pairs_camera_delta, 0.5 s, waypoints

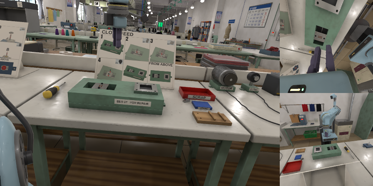R -77 -173 599, -6 91 42, 49 39 -78, 15. Base. Camera 298, 8 -93 -36

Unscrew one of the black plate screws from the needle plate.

position x=-70 y=+40 z=+83 rotation rx=-3.3 ry=+3.8 rz=+2.6
